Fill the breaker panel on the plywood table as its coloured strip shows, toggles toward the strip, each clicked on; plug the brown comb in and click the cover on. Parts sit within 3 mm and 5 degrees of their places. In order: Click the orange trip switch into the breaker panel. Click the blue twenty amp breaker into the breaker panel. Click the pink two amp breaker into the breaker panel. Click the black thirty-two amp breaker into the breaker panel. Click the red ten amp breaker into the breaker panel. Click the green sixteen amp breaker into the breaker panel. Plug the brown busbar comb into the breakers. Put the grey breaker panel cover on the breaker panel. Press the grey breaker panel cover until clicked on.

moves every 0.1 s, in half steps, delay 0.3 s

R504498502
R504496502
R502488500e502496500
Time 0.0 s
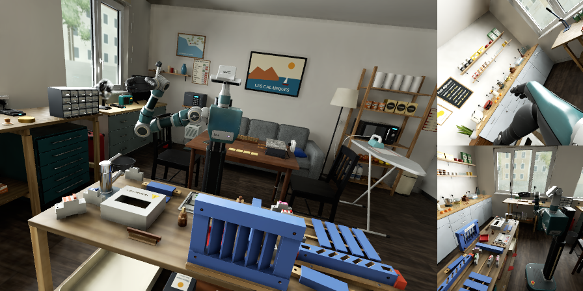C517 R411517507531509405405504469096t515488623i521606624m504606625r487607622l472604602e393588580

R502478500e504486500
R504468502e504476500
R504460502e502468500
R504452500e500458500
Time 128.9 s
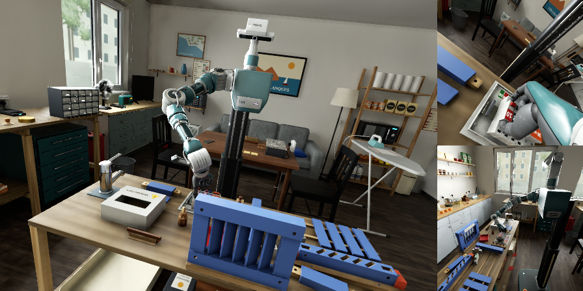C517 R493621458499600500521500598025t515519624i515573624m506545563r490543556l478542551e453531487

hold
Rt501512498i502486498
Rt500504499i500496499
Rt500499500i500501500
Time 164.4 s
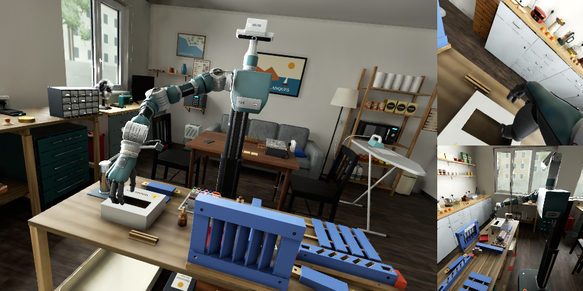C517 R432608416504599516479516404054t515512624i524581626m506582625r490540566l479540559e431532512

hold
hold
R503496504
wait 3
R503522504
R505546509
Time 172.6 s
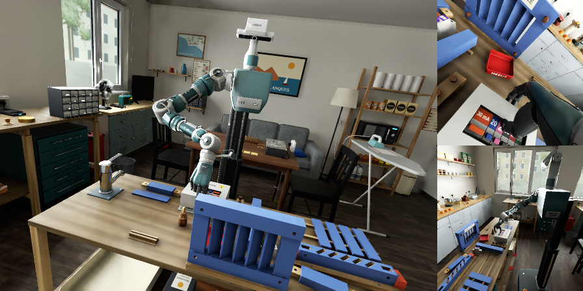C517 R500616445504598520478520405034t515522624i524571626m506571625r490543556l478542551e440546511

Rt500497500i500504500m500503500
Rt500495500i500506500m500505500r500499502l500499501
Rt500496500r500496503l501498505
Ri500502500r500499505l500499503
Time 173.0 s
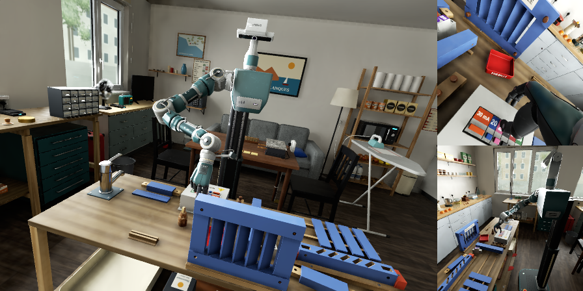C517 R500616445504598520478520405037t515520624i524573626m506573625r490543556l478542551e440546511

Rr500499503l501498503
R504498502t500498500i500502500m500502500r500501505l501498503
R504488502t500495500i500505500m500505500
R505480509498500500500t500498500i500502500m500502500r500501503l500500502
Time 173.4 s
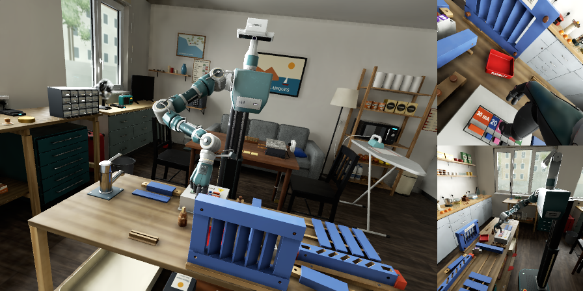C517 R500616445504598520478520405046t515516624i524578626m506577625r490541560l478540555e440546511

R510484548490500503500t500494500i500506500m500506500r500500502l500500502e479494522
R518494583479498505500e472502543
R515498572475498505500l500500501
R509502537475500505500r500499501
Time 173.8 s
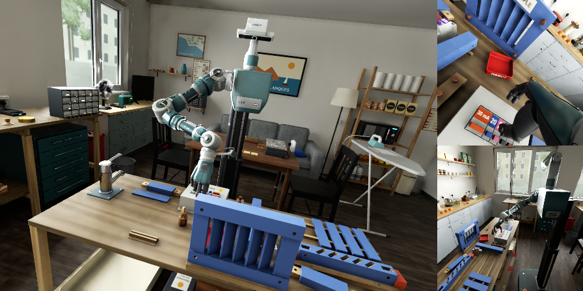C517 R501614446504598518478519404053t515513624i524581626m506581625r490541564l479539558e440545511

R505504511485500504500
hold
R504500500500500500500
hold
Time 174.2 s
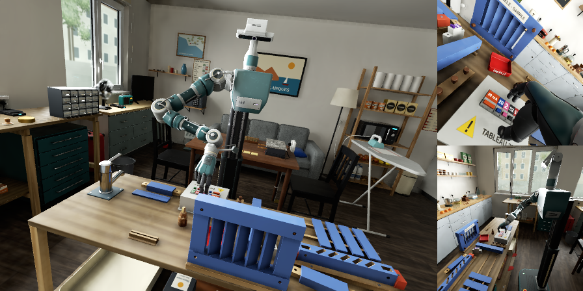C517 R503614457500600501478501402062t515509624i524586626m506585625r490541566l478539559e436547519

hold
hold
hold
R500510500
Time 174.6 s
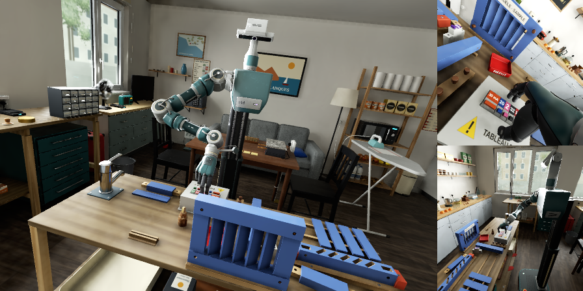C517 R503614457500600501478501402062t515508624i524586626m506585625r490540566l478539559e436547519

R500518500498500500500
R502520502
R502516502
R501522504
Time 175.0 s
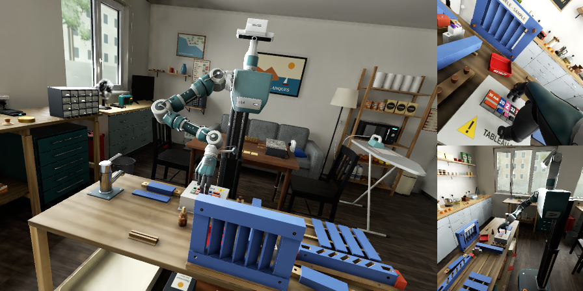C517 R503615457500600501478501402062t515508624i524586626m506585625r490540566l478539559e436547519

R501530504m501501500
R500534504
R499538506m501502501
R499540506t502502501i500501500m501503501
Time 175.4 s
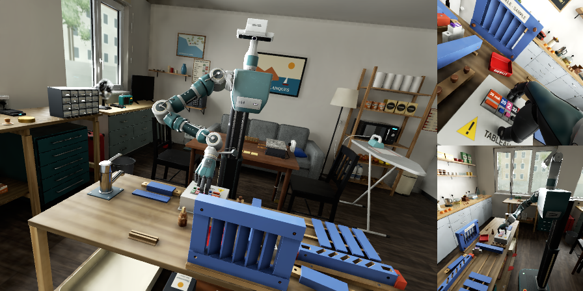C517 R503617456501600500478500402062t514507624i524585626m506584625r490540566l478539559e437548520

R499538508t502503501i500502500
R499530508m501504501
R501518508t502504501
R501500506t502504501m501504502
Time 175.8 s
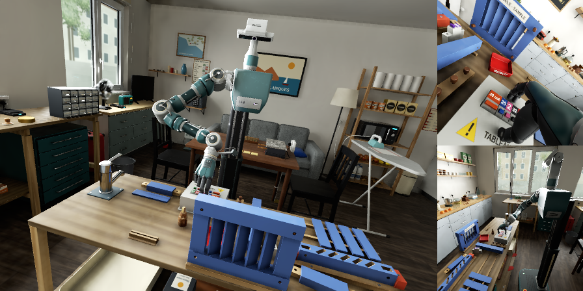C517 R503617456501600499478500402063t514506624i523584625m506584625r490540566l478539559e437549520

R501484504t502503501i500501500e494490499
R502482502t501501500e494488497
R501488504t500498500i500499500m500499500e496492500
Rt499498499m499498499e498496502
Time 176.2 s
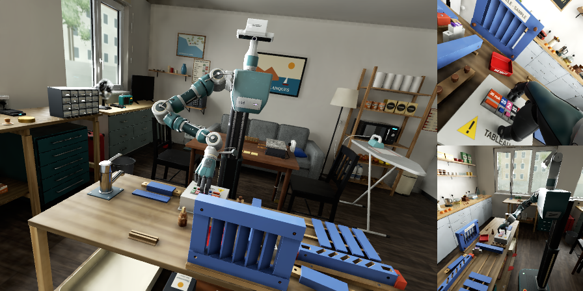C517 R503616457501600501478501402062t515510625i524586625m507587626r490540566l478539559e437549520

Rm499498499
hold
hold
R502474500t500497500i500503500m500502500
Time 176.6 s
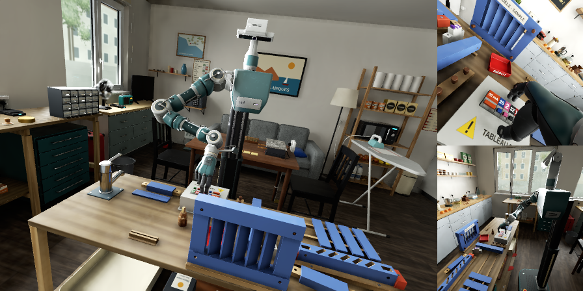C517 R503614457500600500478500402062t515509625i523586625m507586626r490540566l478539559e436547520

R504448502t500492500i500508500m500508500
R504422502t500487500i500513500m500513500
R503408504t500484499i500512500m500516500
R503400504t500487499i500509500m500513500e482462486
R503402506498500498500i500507499e481460488
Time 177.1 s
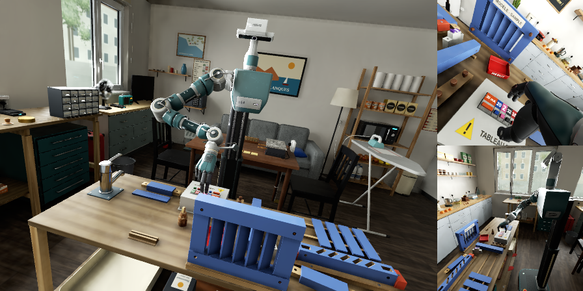C517 R503609457500600500478500402069t515505624i524589626m506589626r490540566l478539559e435545519

R504404513499500494500e481462494
R507408521499500490500e480464501
R510434535496500483500
R512466546495500475500
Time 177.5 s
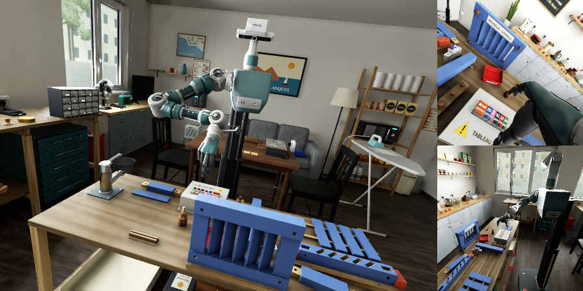C517 R503589457501600499478500402096t515488623i524604625m506606626r490540566l478539559e432539517

R511498540495500479500
R507512523498500488500
R507514509
R504506502500500498500
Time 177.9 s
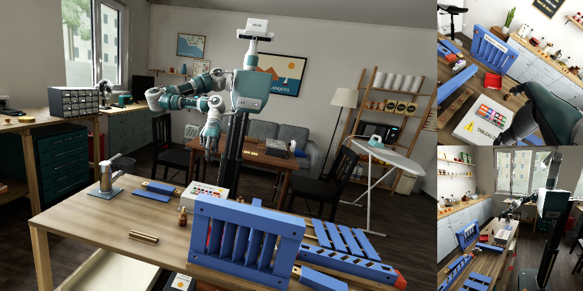C517 R505575464513599497478500402096t515488623i524605625m506607626r490540566l478539559e426532521

hold
hold
hold
hold
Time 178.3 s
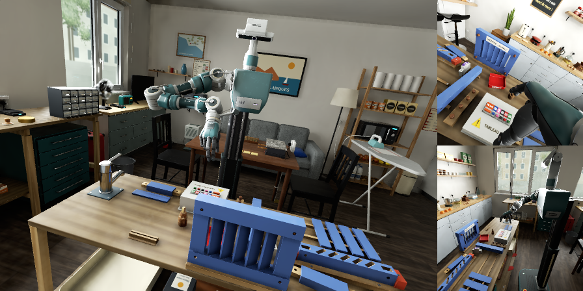C517 R506577466519598496478500402096t515488623i524605625m506607626r490540566l478539559e425532525

hold
hold
hold
hold
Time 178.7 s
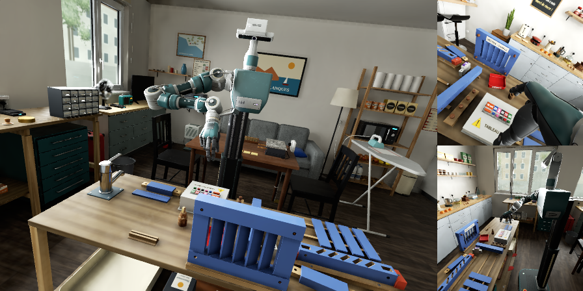C517 R506577467519598496478500402096t515488623i524605625m506607626r490540566l478539559e425532525

hold
hold
hold
hold
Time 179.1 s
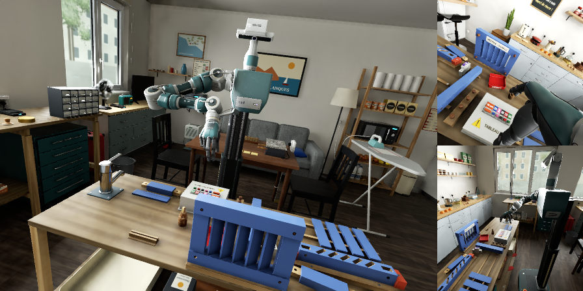C517 R506577467519598496478500402096t515488623i524605625m506607626r490540566l478539559e425532525

done
